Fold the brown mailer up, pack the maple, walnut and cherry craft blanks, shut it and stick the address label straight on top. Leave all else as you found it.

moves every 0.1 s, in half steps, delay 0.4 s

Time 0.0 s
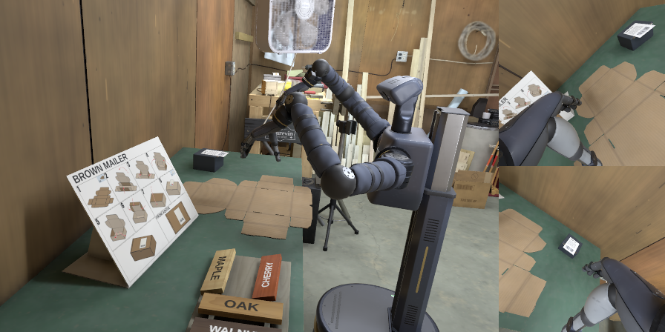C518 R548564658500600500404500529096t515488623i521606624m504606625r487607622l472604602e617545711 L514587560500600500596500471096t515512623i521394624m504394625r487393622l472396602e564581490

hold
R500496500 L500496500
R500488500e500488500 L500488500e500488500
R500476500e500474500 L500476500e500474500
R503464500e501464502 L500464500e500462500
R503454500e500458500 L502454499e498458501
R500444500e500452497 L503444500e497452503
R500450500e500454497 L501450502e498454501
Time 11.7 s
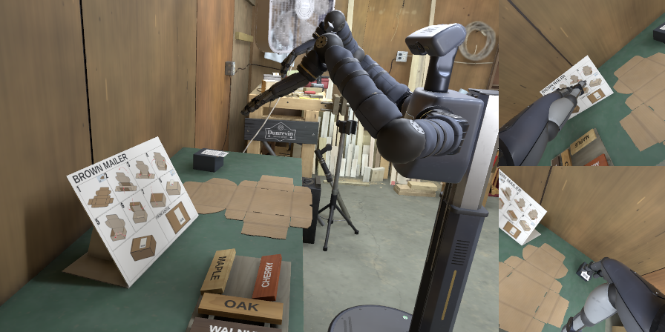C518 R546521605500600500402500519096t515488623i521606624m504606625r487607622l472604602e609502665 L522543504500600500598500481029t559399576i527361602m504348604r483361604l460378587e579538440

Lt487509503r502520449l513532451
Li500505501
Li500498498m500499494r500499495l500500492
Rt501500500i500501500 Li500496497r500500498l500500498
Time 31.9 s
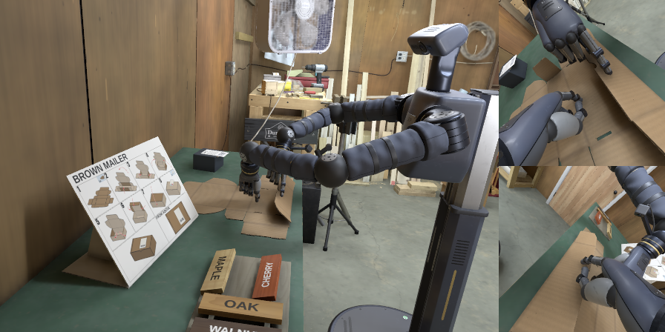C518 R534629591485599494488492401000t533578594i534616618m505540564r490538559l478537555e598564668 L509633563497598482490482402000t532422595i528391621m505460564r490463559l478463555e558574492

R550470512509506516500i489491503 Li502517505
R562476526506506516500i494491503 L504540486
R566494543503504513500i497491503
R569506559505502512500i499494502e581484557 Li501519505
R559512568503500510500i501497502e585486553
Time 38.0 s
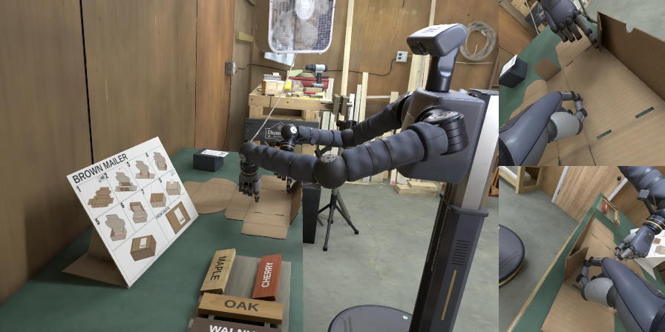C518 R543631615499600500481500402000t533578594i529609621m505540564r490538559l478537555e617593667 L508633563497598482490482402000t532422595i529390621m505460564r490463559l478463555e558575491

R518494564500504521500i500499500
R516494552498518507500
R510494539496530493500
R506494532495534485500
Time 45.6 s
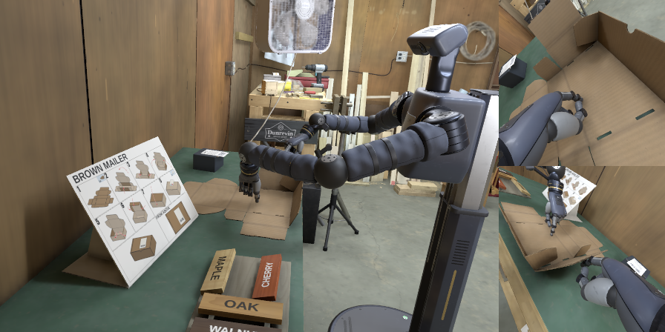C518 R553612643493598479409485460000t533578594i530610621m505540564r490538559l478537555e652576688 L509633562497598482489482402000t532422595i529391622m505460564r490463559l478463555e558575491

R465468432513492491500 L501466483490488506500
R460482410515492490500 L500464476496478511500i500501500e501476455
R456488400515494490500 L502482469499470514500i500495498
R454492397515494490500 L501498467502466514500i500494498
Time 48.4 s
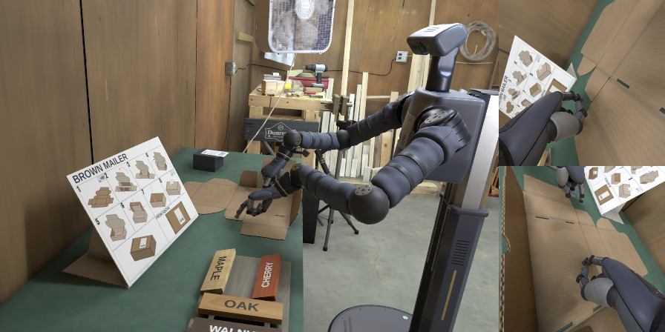C518 R532635600508600505419510442000t533578594i529617618m505540564r490538559l478537555e609593660 L510633527477593472594514470000t532422595i529390622m505460564r490463559l478463555e575583458

Ri499489504
R505532503i499488505 L493504501
Ri499487505 L491506502
Ri499486506
Ri499485506
Ri499484506
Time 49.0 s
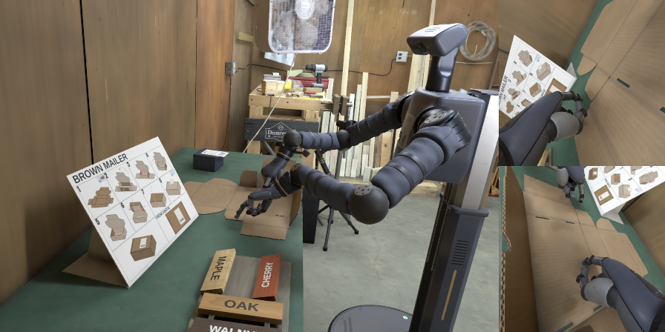C518 R531635600508600505419510442000t533578594i529617618m505540564r490538559l478537555e609593660 L510633527477593471594514470000t532422595i529390622m505460564r490463559l478463555e575583459

Ri499482506 L494504500
Ri499482506
Ri499481506 Le511522504
Ri498481506 Le523542509
Ri498480507 L498504501e527548513
Le529548515
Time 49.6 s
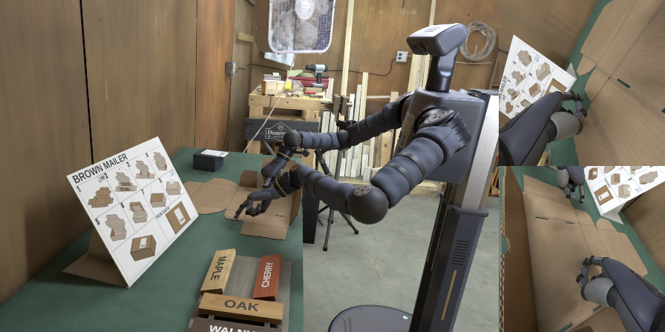C518 R531635600508600505419510443000t533578594i529616619m505540564r490538559l478537555e609593660 L509634527477593471594514470000t532422595i529390622m505460564r490463559l478463555e575583459

Ri498479507 Le528548518
Ri498477507 Le528546521
Le525540520
Ri498476507
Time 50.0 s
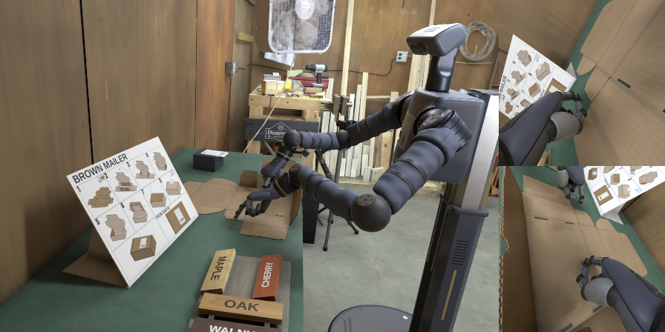C518 R531635599508600505419509443000t533578594i529615619m505540564r490538559l478537555e609593660 L509634527478593471594513470000t532422595i529390622m505460564r490463559l478463555e580593461

Ri498476507 L496502501
Ri498475507
R511536506
hold
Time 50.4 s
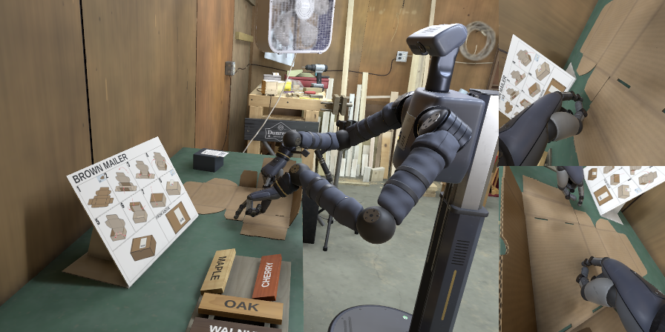C518 R531635599508600505419509443000t533578594i529614620m505540564r490538559l478537555e608593660 L509634527478593471594513470000t532422595i529390622m505460564r490463559l478463555e585601465

Ri498475506 L497508503
L496518501
Ri497474506 L497530500
Ri497473506 L497534500
Ri497473506 L498528507
Ri498472505 L500524516
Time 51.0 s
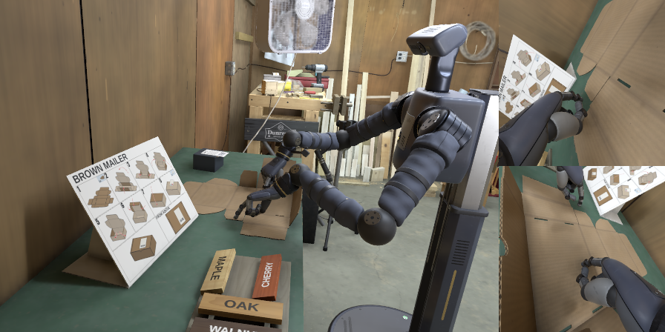C518 R531635599508600505419509443000t533578594i529613620m505540564r490538559l478537555e608593660 L509635527477593471594514470000t532422595i529390622m505460564r490463559l478463555e585601465

L501522520503500495500i503503501
Ri499471506 L500522516516500491500i505504501
Ri498471506 L501522507529502488500i506506502
Ri498471506 L500522503534502487500i507507503
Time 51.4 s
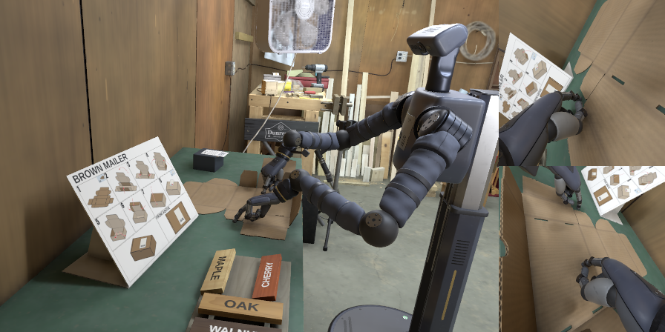C518 R531635599508600505418509443000t533578594i528613620m505540564r490538559l478537555e608593660 L509639527475593472594516470000t532422595i525388620m505460564r490463559l478463555e586603466

Ri498470506 L500522503536502487500i508507503
Ri498469506 L501520504536502487500
L502518506535502486500i506509503
Ri498468506 L501514507534504487500i506510504
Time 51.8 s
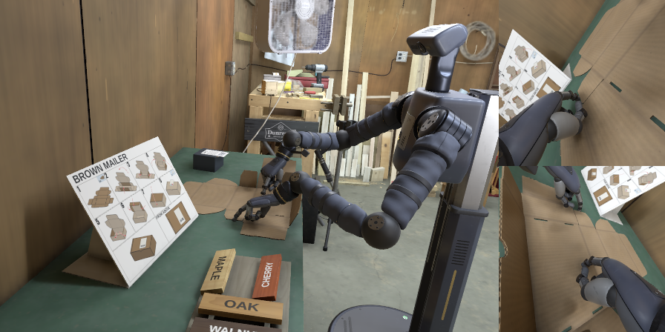C518 R531635599508600505418509443000t533578594i529612620m505540564r490538559l478537555e608593660 L509640530477597487594518473000t532422595i525385619m505460564r490463559l478463555e590603463

L502512509535504488500i506511504
L503508510538504489500i507511504
Ri498471505 L502502509535504488500i505512504
L499498508533504490500i503511503
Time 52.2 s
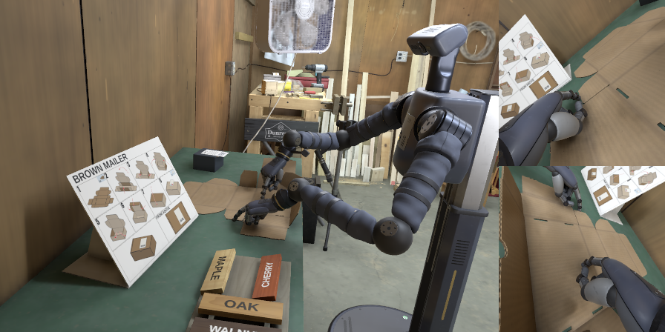C518 R531635599508600505418509443000t533578594i528612620m505540564r490538559l478537555e608593660 L509641530482597514595521478000t532422595i527385619m505460564r490463559l478463555e595603457

Ri498475503 L498492510530502492500e503486482
L500488513523502496500
R513542510513498484500i498477503 L500480516513504497500i503505501
R515542511i498478503 L501470523
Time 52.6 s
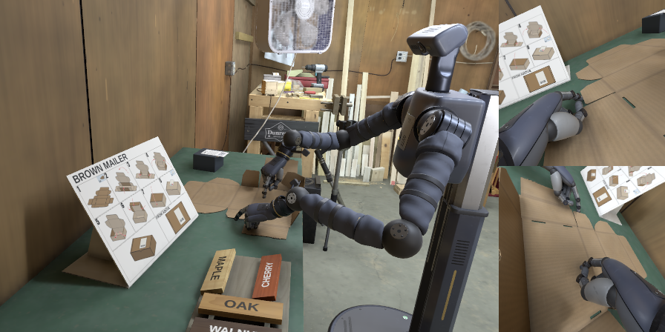C518 R531634599507600505418509443000t533578594i529604623m505540564r490538559l478537555e608593660 L510641532488591539596520483000t532422595i530391622m505460564r490463559l478463555e598602453

Ri498479503 L499466530497510503500i503504501
Ri498480503 L495472534492522507500i503503501
Ri498481503 L488482526488532510500i501497500
Ri498482503 L482488516488536510500i498493498
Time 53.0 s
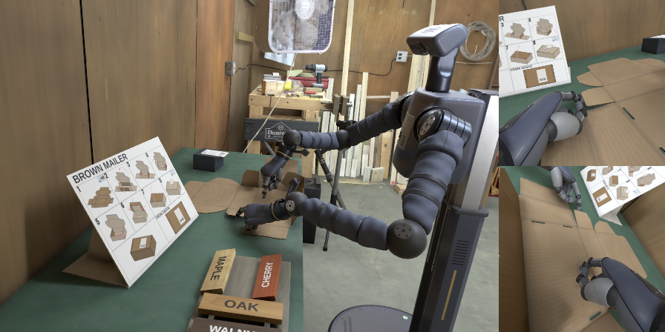C518 R530634599507600505418509443000t533578594i528603623m505540564r490538559l478537555e608593660 L510637533490585552597520486000t532422595i529395623m505460564r490463559l478463555e598600452

Ri498483503 L483492514489534509500i497493498
R512542508i499484503 L483494514488534510500
L484496519487534509500
Ri499485503 L484496519487534509500
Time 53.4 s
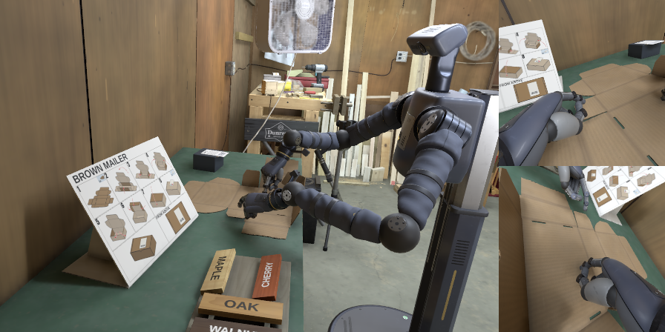C518 R531634599507600505419509443000t533578594i528603623m505540564r490538559l478537555e608593660 L509631538493587548592524469000t532422595i532396623m505460564r490463559l478463555e590595452

Ri499486503 L484498519485534507500
Ri499487503 L484500519485532507500
Ri500488503 L484502524487532509500
R509542508i500489503 L484508524487534509500
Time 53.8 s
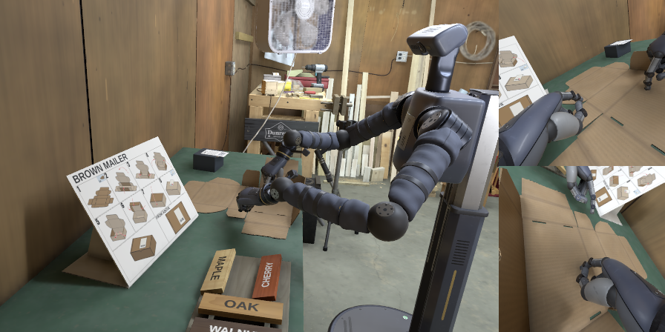C518 R531634599507600505419509443000t533578594i528604623m505540564r490538559l478537555e608593660 L506629541498591541579526445000t532422595i529390622m505460564r490463559l478463555e583589454

Ri500490503 L482512526487534509500
L481518527487534509500
L482524526487532509500
L482532526488528508500
